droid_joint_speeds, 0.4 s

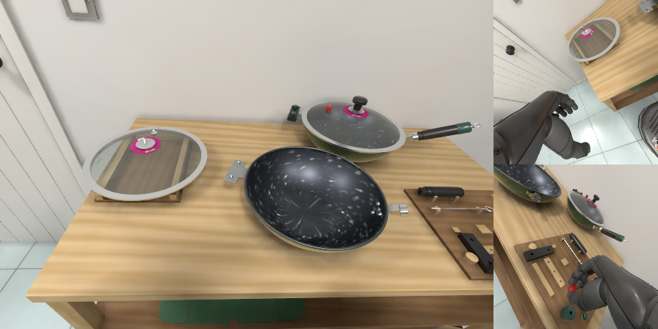R joints -52 53 111 65 87 -105 -60, 38 -751 94, 1 0 -100, 100 -3 1, 9, tips 15 35 125, 24 58 125, 7 59 126, -10 41 60, -21 40 54. L joints 96 55 -52 113 90 -107 36, 420 238 203, -25 9 -97, -91 33 26, 67, tips 15 -6 124, 21 -88 126, 4 -87 125, -12 -88 122, -27 -87 110. Torso joints 206. Base. Head -30 33. Camera 133 -46 461, 65 -42 -64, -50 -87 6

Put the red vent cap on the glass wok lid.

[-0.05, -0.01, 0.11, 0.12, -0.07, 0.03, 0.31, 1.00, 0.000, 0.000, 0.000, 0.000, 0.000, 0.000, 0.000, 0.000, 0.000, 0.000, 0.000, 0.000, 0.000, 0.000, 0.000, 0.00, 0.00, 0.00, 0.00, 0.00, 0.00, 0.00, 0.31, 0.000, 0.000, 0.000, 0.000, 0.000, 0.000, 0.000, 0.000, 0.000, 0.000, 0.000, 0.000, 0.000, 0.000, 0.000, 0.000, 0.000, 0.000, 0.000, 0.00, 0.00]
